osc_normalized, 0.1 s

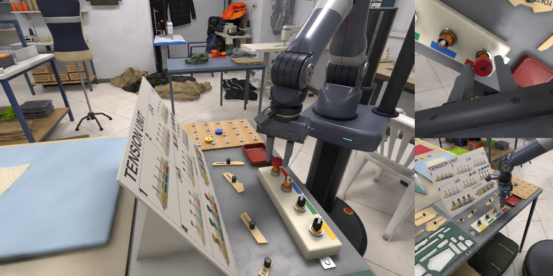R 547 -4 77, 0 0 -100, 16 -99 0, 33. Base. Camera 1023 185 419, -64 -58 -50, -66 75 -2

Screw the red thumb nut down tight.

[0.001, -0.001, 0.002, -0.001, 0.001, 0.328, 0.40, 0.000, 0.000, 0.000]
